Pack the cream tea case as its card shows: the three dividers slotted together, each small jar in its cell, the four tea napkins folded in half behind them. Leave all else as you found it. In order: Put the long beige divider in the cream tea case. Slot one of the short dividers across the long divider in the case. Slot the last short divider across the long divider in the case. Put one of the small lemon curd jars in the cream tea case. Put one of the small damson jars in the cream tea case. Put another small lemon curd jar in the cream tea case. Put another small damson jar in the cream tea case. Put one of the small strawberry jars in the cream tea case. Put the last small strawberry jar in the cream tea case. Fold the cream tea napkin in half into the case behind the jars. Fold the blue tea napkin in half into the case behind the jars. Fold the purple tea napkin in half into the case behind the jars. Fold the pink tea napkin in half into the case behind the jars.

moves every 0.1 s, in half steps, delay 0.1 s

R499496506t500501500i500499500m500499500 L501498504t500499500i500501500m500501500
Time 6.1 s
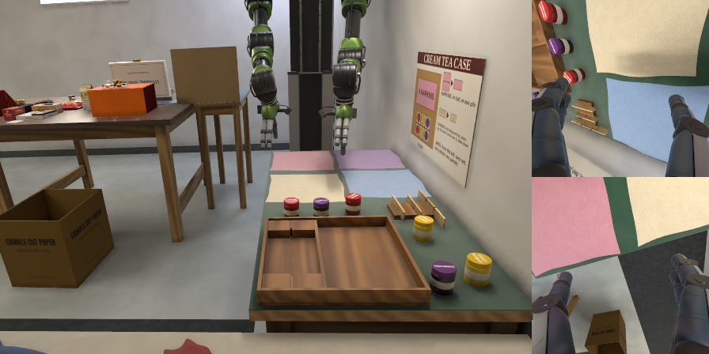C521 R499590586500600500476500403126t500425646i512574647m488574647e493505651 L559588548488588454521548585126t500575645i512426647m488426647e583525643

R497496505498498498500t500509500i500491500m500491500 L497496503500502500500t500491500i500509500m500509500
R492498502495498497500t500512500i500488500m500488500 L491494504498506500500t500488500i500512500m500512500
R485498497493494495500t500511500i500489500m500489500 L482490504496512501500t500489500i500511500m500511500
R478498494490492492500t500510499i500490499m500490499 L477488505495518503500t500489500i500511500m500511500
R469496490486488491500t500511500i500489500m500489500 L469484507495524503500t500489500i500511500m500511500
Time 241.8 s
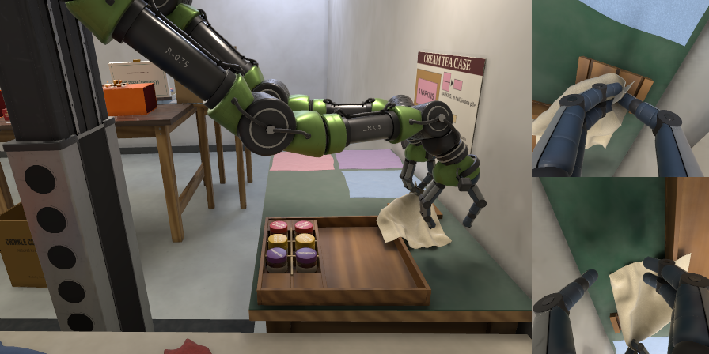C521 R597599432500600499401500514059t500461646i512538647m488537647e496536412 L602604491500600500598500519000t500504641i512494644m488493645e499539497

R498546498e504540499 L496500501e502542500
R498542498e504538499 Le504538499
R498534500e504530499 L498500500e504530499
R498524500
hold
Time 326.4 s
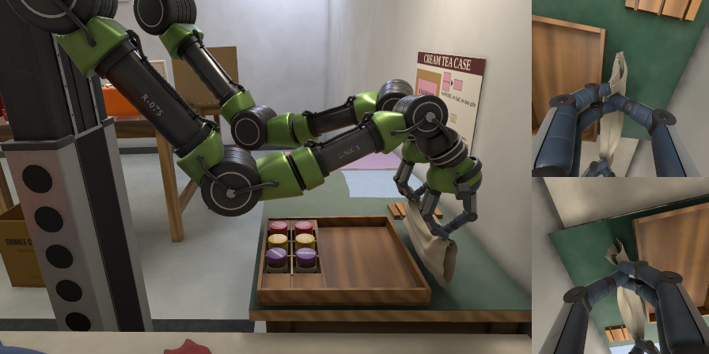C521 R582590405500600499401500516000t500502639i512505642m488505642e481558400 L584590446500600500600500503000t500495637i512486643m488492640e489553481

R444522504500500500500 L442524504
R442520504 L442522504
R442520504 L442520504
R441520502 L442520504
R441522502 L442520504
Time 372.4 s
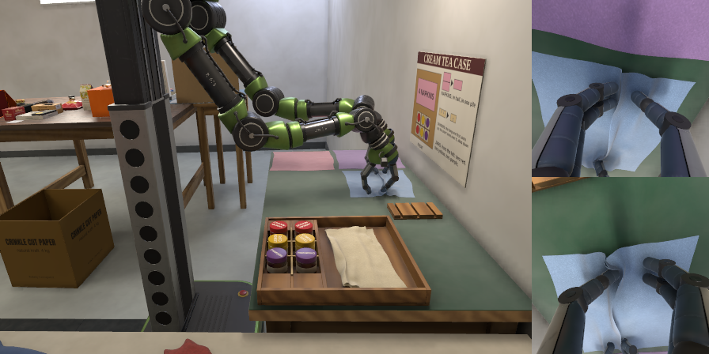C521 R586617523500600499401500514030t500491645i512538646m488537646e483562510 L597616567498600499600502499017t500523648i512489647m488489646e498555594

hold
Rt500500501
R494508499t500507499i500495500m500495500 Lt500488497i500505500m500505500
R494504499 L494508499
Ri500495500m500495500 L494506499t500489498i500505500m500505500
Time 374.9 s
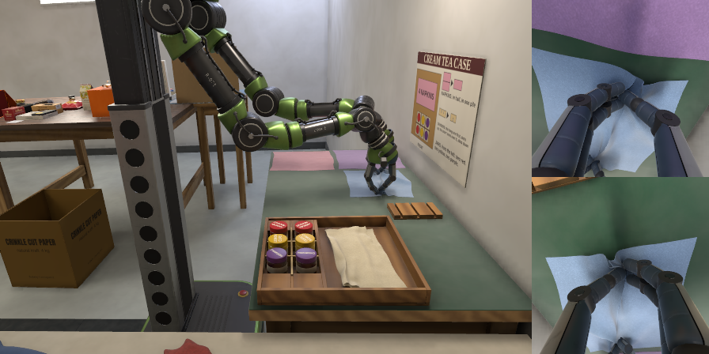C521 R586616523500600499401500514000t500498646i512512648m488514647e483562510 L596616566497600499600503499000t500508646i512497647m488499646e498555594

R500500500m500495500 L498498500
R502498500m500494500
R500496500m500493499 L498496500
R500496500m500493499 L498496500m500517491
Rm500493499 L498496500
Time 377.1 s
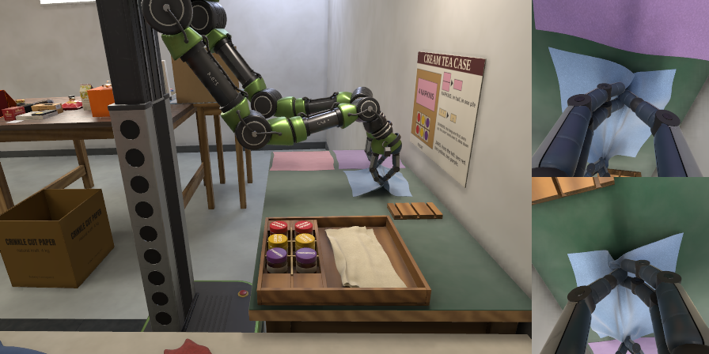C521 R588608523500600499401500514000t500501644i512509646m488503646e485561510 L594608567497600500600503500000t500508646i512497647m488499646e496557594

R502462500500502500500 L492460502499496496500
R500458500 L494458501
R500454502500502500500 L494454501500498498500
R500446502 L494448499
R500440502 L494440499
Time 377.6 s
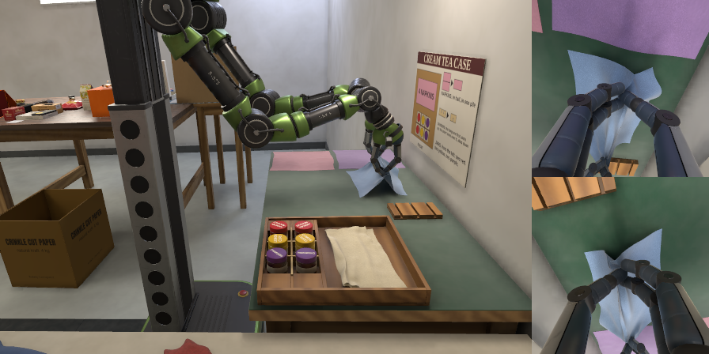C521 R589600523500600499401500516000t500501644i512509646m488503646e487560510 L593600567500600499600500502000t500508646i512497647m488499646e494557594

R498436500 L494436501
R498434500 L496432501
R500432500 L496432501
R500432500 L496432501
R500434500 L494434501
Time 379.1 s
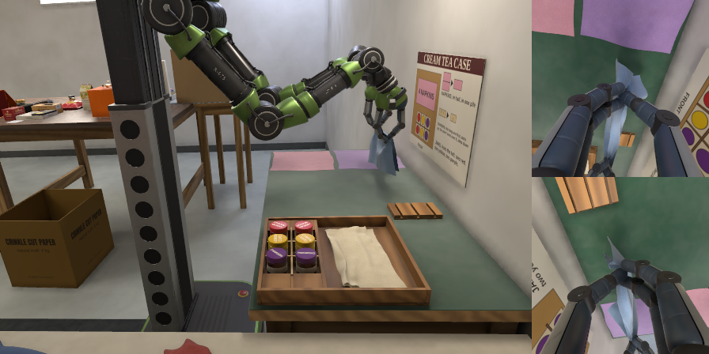C521 R589574523500600499401500516000t500501644i512509646m488503646e494555512 L592574567500600499600500502000t500508646i512497647m488499646e499554592

hold
hold
hold
hold
hold
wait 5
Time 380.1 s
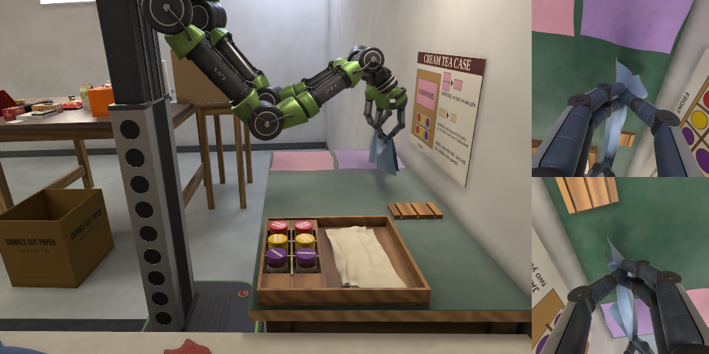C521 R589574523500600499401500516000t500501644i512509646m488503646e494555512 L592574567500600499600500502000t500508646i512497647m488499646e499554592

hold
hold
hold
hold
hold
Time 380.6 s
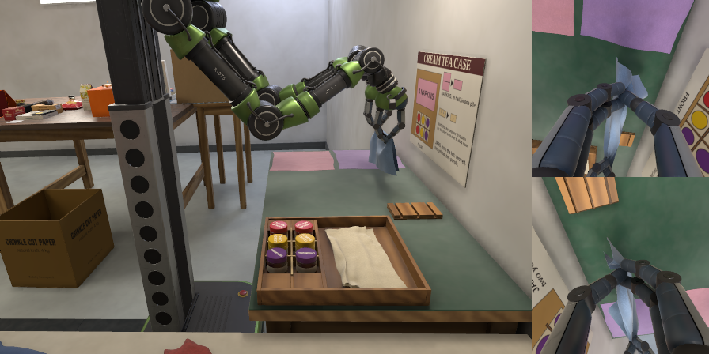C521 R589574523500600499401500516000t500501644i512509646m488503646e494555512 L592574567500600499600500502000t500508646i512497647m488499646e499554592

hold
hold
hold
hold
hold
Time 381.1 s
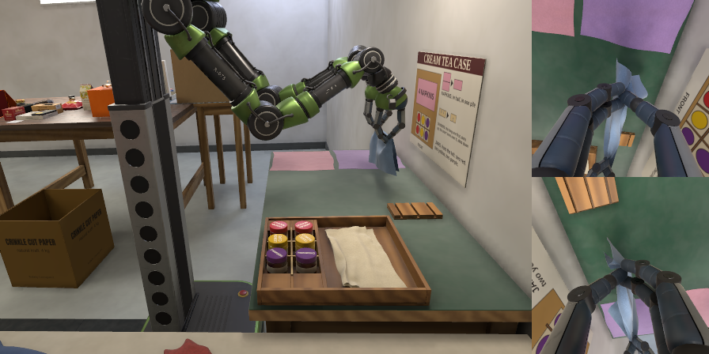C521 R589574523500600499401500516000t500501644i512509646m488503646e494555512 L592574567500600499600500502000t500508646i512497647m488499646e499554592

hold
hold
hold
hold
hold
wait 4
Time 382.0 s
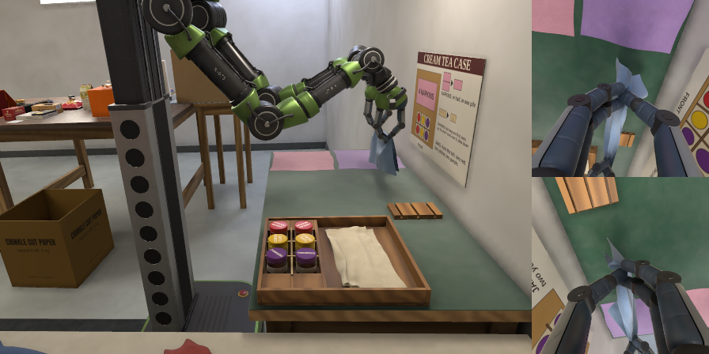C521 R589574523500600499401500516000t500501644i512509646m488503646e494555512 L592574567500600499600500502000t500508646i512497647m488499646e499554592

hold
hold
hold
hold
hold
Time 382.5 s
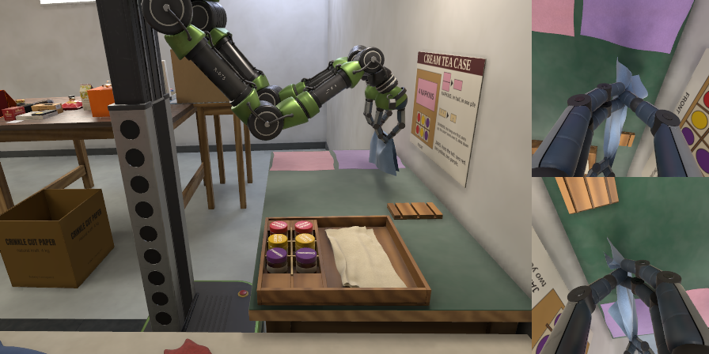C521 R589574523500600499401500516000t500501644i512509646m488503646e494555512 L592574567500600499600500502000t500508646i512497647m488499646e499554592

hold
hold
hold
hold
hold
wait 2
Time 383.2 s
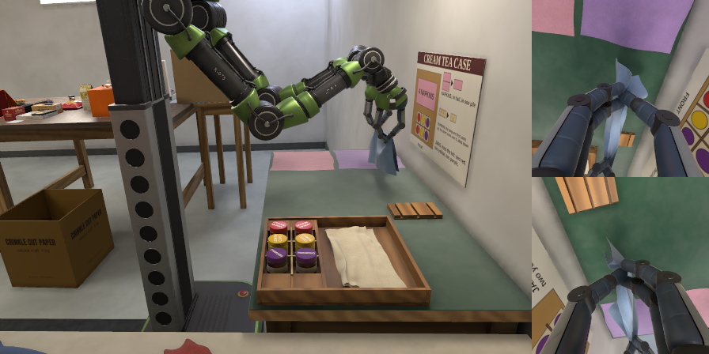C521 R589574523500600499401500516000t500501644i512509646m488503646e494555512 L592574567500600499600500502000t500508646i512497647m488499646e499554592

hold
hold
hold
hold
hold
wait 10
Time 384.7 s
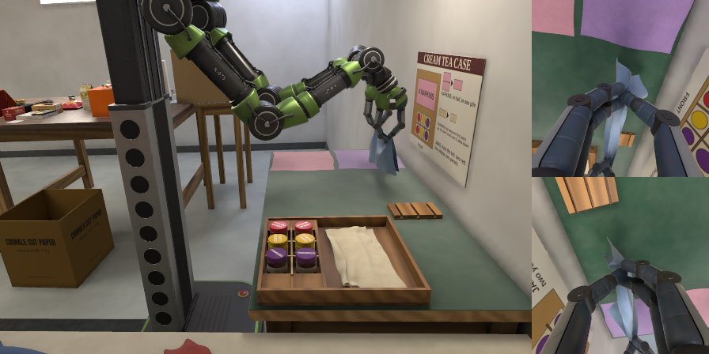C521 R589574523500600499401500516000t500501644i512509646m488503646e494555512 L592574567500600499600500502000t500508646i512497647m488499646e499554592

hold
hold
hold
hold
hold
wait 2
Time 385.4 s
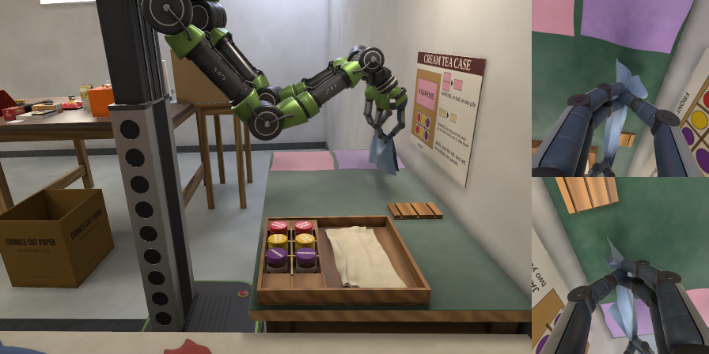C521 R589574523500600499401500516000t500501644i512509646m488503646e494555512 L592574567500600499600500502000t500508646i512497647m488499646e499554592

hold
hold
hold
hold
hold
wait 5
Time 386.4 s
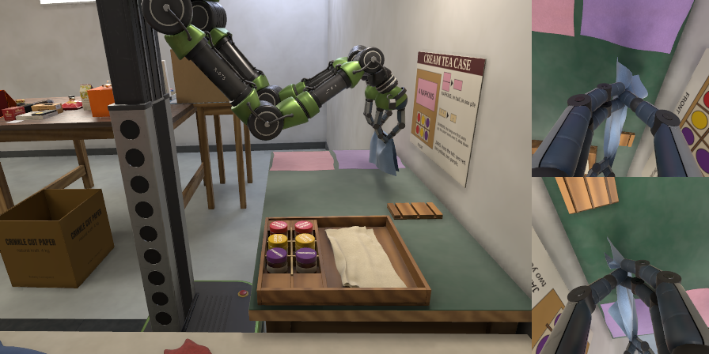C521 R589574523500600499401500516000t500501644i512509646m488503646e494555512 L592574567500600499600500502000t500508646i512497647m488499646e499554592

hold
hold
hold
hold
hold
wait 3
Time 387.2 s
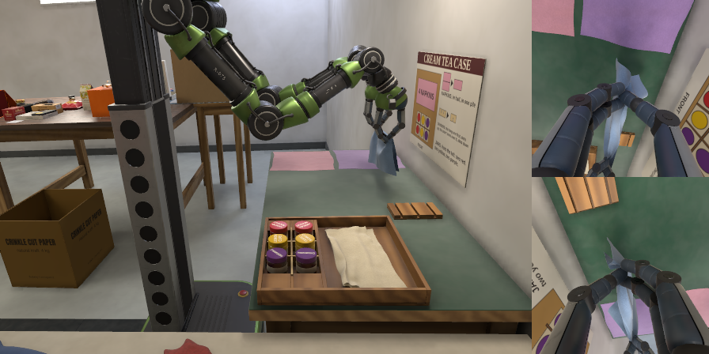C521 R589574523500600499401500516000t500501644i512509646m488503646e494555512 L592574567500600499600500502000t500508646i512497647m488499646e499554592

hold
hold
hold
hold
hold
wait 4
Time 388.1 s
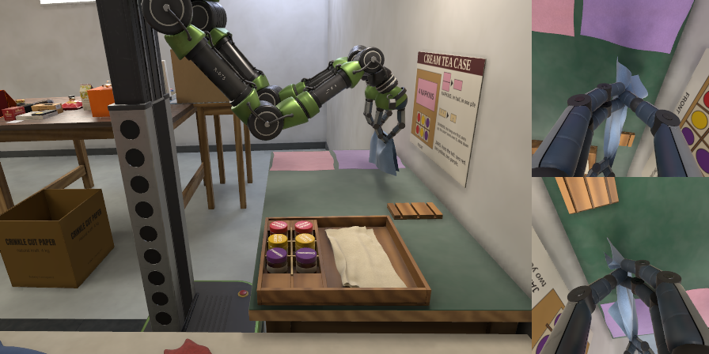C521 R589574523500600499401500516000t500501644i512509646m488503646e494555512 L592574567500600499600500502000t500508646i512497647m488499646e499554592

hold
hold
hold
hold
hold
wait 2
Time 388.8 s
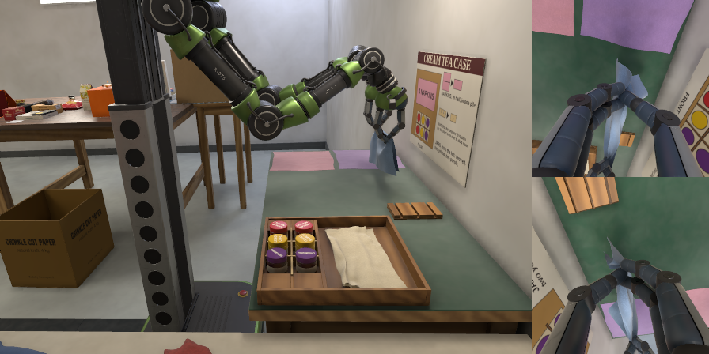C521 R589574523500600499401500516000t500501644i512509646m488503646e494555512 L592574567500600499600500502000t500508646i512497647m488499646e499554592

hold
hold
hold
hold
hold
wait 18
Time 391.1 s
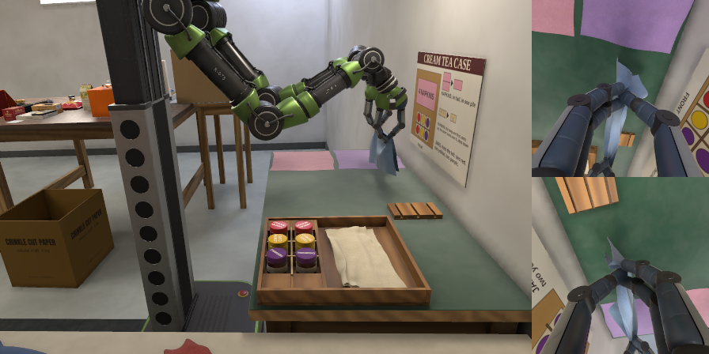C521 R589574523500600499401500516000t500501644i512509646m488503646e494555512 L592574567500600499600500502000t500508646i512497647m488499646e499554592

hold
hold
hold
hold
hold
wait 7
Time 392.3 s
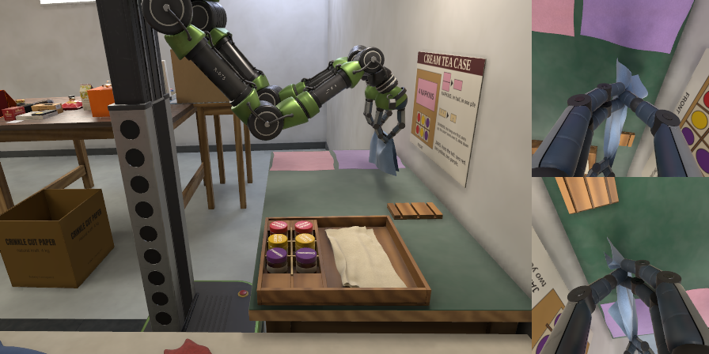C521 R589574523500600499401500516000t500501644i512509646m488503646e494555512 L592574567500600499600500502000t500508646i512497647m488499646e499554592

hold
hold
hold
hold
hold
hold
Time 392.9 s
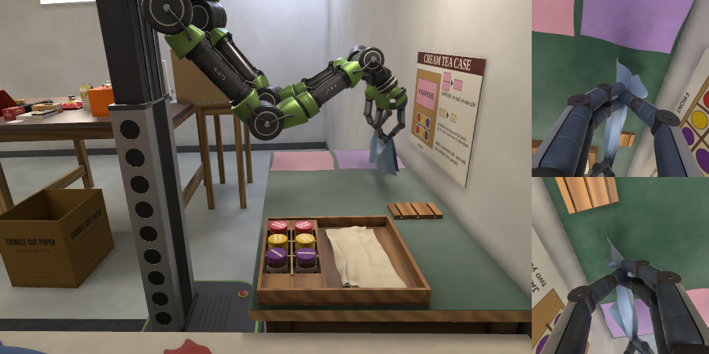C521 R589574523500600499401500516000t500501644i512509646m488503646e494555512 L592574567500600499600500502000t500508646i512497647m488499646e499554592

hold
hold
B500496500
B500489500
B500480500
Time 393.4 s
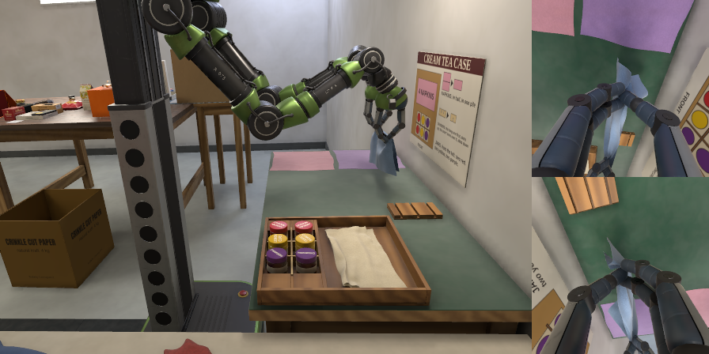C521 R589574522500600499401500516000t500501644i512509646m488503646e494555511 L592574566500600499600500502000t500508646i512497647m488499646e499554592

B500472500
B500464501
B500456501
B500449500
B500444500
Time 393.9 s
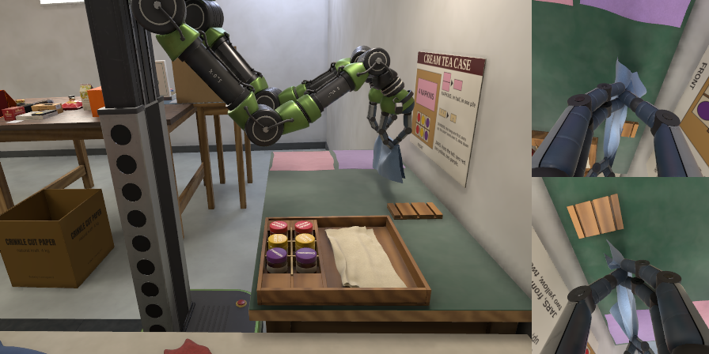C521 R588574501500600499401500516000t500501644i512509646m488503646e493555490 L591574545500600499600500502000t500508646i512497647m488499646e498554570

B500440501
B500436501
B500433501
B500431501
B500430501
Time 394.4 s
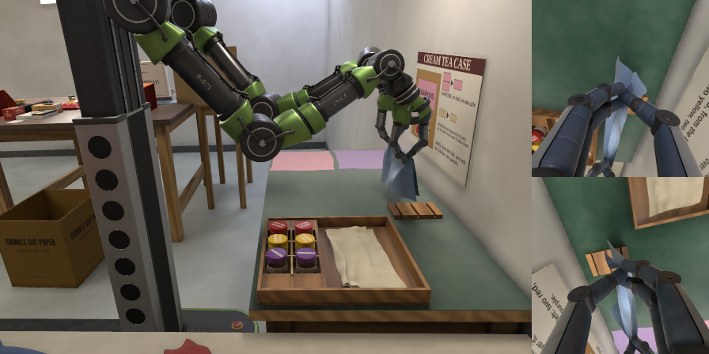C521 R587574471500600499401500516000t500501644i512509646m488503646e492555463 L589574515500600499600500503000t500508646i512497647m488499646e497554544

B500430500
B499432500
B499435501
B500440501
B500444500
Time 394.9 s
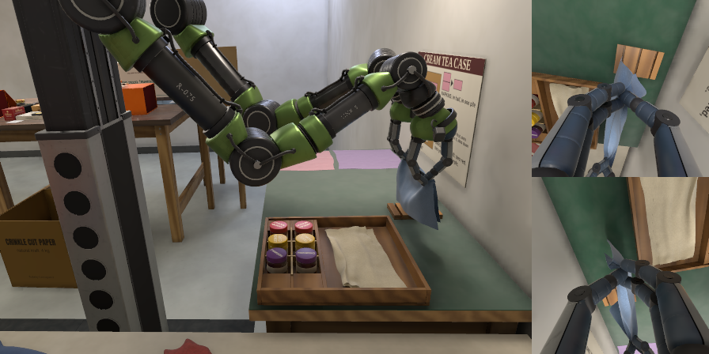C521 R585574432500600500401500515000t500501644i512509646m488503646e490555421 L587574476500600500600500503000t500508646i512497647m488499646e494554501

R499502504 B500450500
B500456501
B500464500
B500471500
B500479500
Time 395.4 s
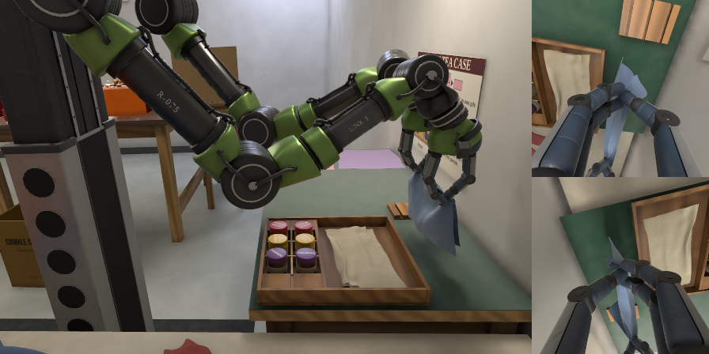C521 R584574410500600500401500515000t500501644i512509646m488503646e489555399 L586574454500600500600500503000t500508646i512497647m488499646e493554479

B500488500
hold
hold
hold
hold
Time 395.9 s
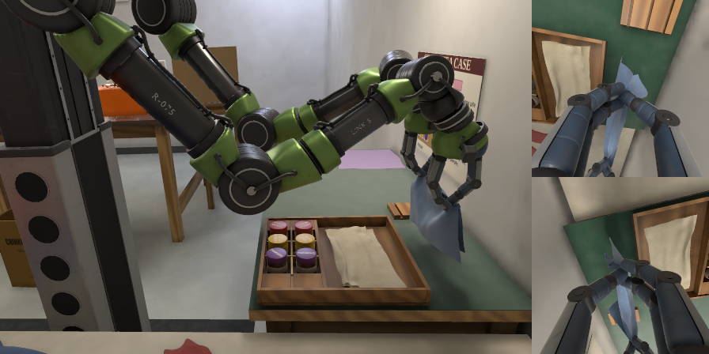C521 R584574408500600499401500515000t500501644i512509646m488503646e489555396 L586574451500600499600500503000t500508646i512497647m488499646e493554476

hold
hold
hold
hold
hold
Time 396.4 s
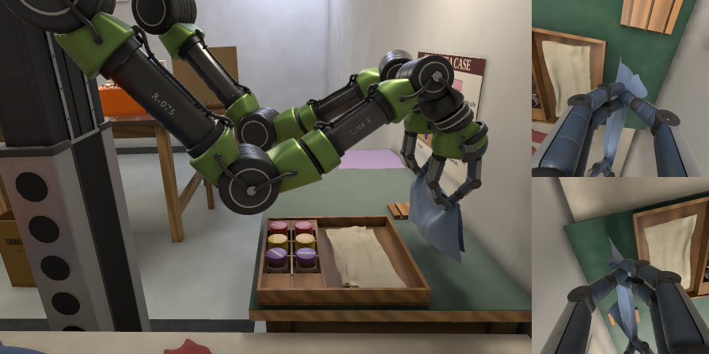C521 R584574407500600499401500515000t500501644i512509646m488503646e489555396 L586574451500600499600500503000t500508646i512497647m488499646e493554476

hold
hold
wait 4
R496510501 L496510501
R496522499 L496522501
R494540499 L494538499
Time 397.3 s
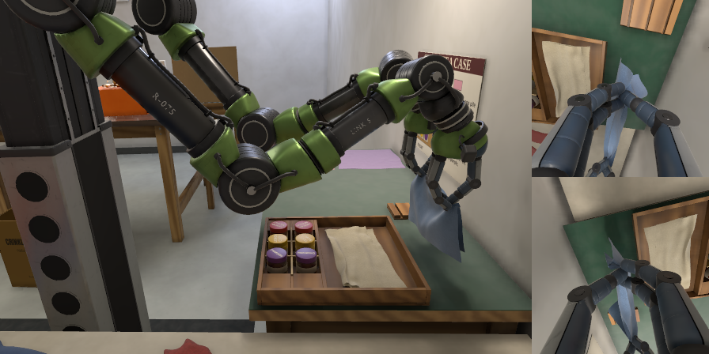C521 R584574408500600499401500515000t500501644i512509646m488503646e489555396 L586574451500600499600500503000t500508646i512497647m488499646e493554476

R493552497 L492548500
R489560498 L490556500500502500500
R485564499 L486558501
R480558500 L478556501
R471554500 L467550501
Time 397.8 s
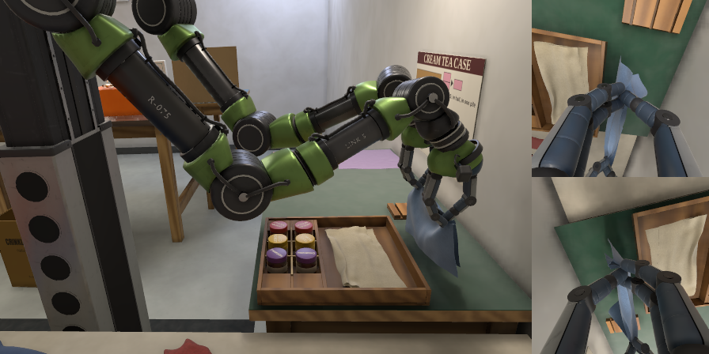C521 R583584407500600499401500515000t500501644i512509646m488503646e485558395 L585583451500600499600500503000t500508646i512497647m488499646e490556477

R465542499 L460540502
R459534500 L452534504
R455526501 L447526503
R451522502 L446522503
R451520502 L446520503
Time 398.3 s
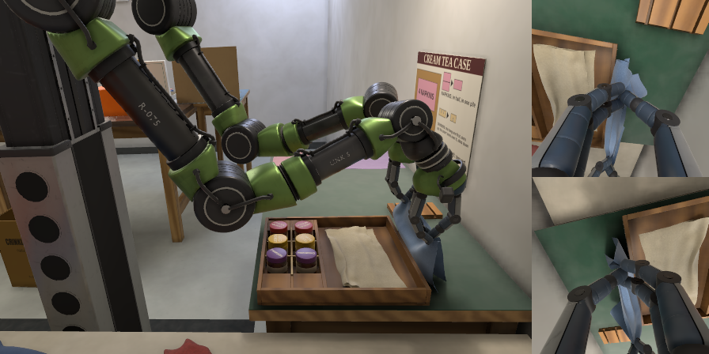C521 R577592407500600499401500515000t500501644i512509646m488503646e478563394 L578591452500600499600500502000t500508646i512497647m488499646e482562479

R452520504 L446520503
R452520504 L446520503
R451520502 L446520503
R451518502 L444520504
R451520502 L444520504
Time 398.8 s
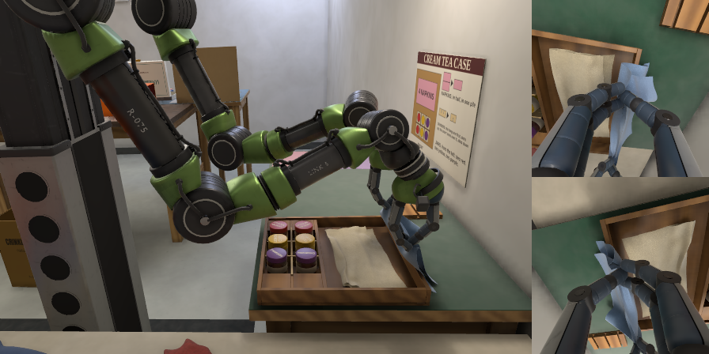C521 R567596408501600499401501515000t500501644i512509646m488503646e469567393 L567595452500600499600500502000t500508646i512497647m488499646e473567482

R451520502 L446520503
R453522502 L447522503
R455522501 L452524504
R460520502 L456522503
R462520502 L460522502
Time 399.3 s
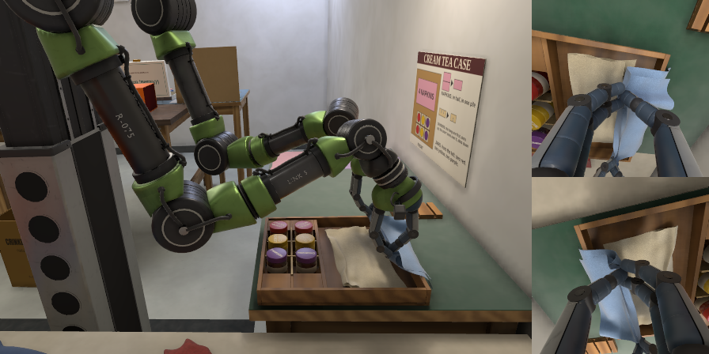C521 R557600408500600499401501515000t500501644i512509646m488503646e458571391 L556600453500600499600500502000t500508646i512497647m488499646e461571485

R464520502 L462522502
R465520501 L464522502
R465520501 L464524502
R465520501 L464524504
R465522501 L464526504
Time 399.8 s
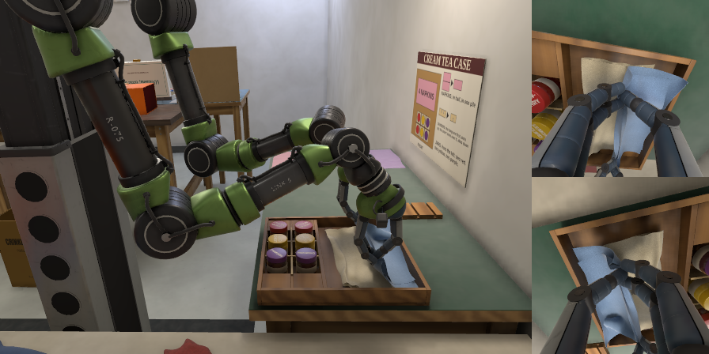C521 R551604409500600499401501515000t500501644i512509646m488503646e453572390 L550603453500600499600500502000t500508646i512497647m488499646e456572487

R465522501 L466524503
R467522501 L465524501
R467522501 L465526501
R467522501 L465526501
R469520500 L470524502
